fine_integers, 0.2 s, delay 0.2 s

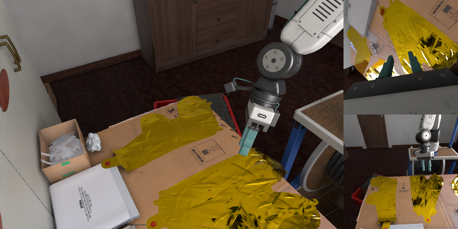R 649 -157 197, 41 14 -90, -59 -71 -38, 39. Camera 975 162 688, -29 -70 -65, -90 44 -7
64938,-15695,19707,-26191,10181,-4970,3907

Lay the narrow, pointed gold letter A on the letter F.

64482,-16545,15703,-29490,4468,-4996,3607
